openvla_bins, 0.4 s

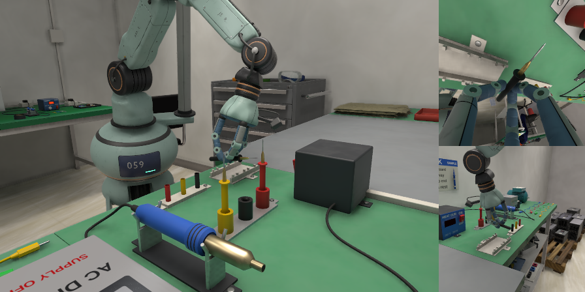R 15 26 741, -32 94 11, -63 -13 -77, 6, tips 0 -19 146, 7 3 146, -5 4 146. Base. Camera 288, -3 -97 -26

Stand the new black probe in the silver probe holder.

126 125 97 103 133 79 0 128 128 128 128 128 128 127 127 128 128 128 128
